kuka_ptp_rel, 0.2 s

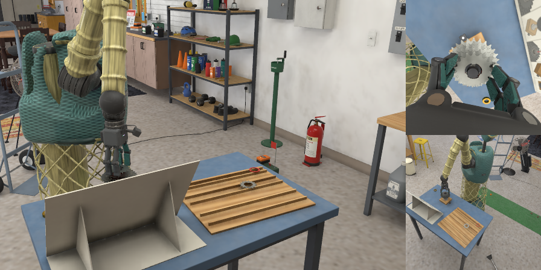R joints 155 13 -51 138 38 -21 99, 340 -560 145, 1 0 -100, -11 -99 0, 74. Torso joints 677. Base. Camera 772 -1744 716, -11 93 -35, 99 12 1

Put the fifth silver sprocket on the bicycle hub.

PTP_REL {A1 -0.01, A2 0.08, A3 0.17, A4 0.13, A5 0.11, A6 0.22, A7 -0.01}
GRIP(63.2)
